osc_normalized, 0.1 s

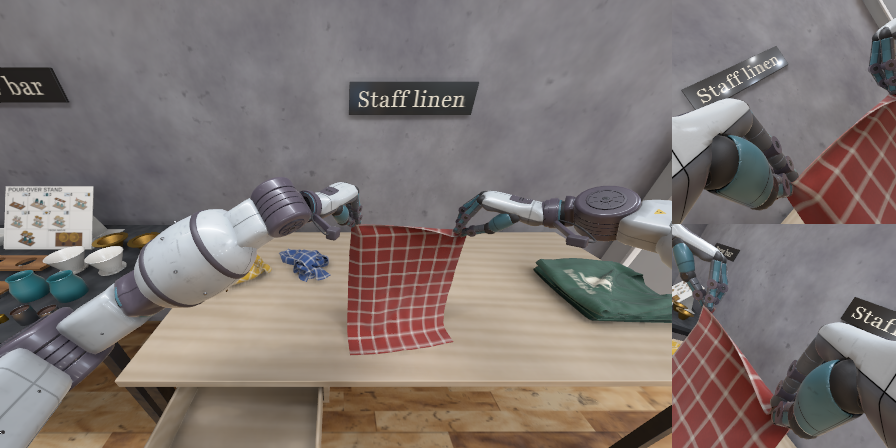R 738 -349 1167, 40 41 -82, 59 57 57, 0, tips 22 51 153, 30 65 155, 6 61 153. L 739 -45 1191, 47 -32 -83, -68 47 -56, 0, tips 20 -57 152, 32 -66 156, 6 -58 151. Base. Head 0 29. Camera 205 0 1474, 88 0 -48, 0 -100 0

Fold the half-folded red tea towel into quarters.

[0.074, -0.002, -0.055, -0.005, -0.003, -0.010, 1.00, 0.000, 0.000, 0.000, 0.000, 0.000, 0.000, 0.000, 0.000, 0.000, 0.074, 0.000, -0.055, 0.000, 0.000, 0.000, 1.00, 0.000, 0.000, 0.000, 0.000, 0.000, 0.000, 0.000, 0.000, 0.000, 0.000, 0.000, 0.000, 0.000, 0.000]
